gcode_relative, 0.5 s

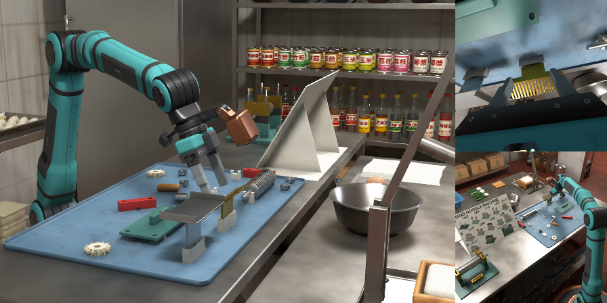R 831 -320 98, 40 4 -91, -8 100 0, 76. Base. Camera 1422 -1436 495, -43 87 -25, 89 45 0

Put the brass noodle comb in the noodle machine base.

G91 G1 X0.3 Y2.3 Z-0.5
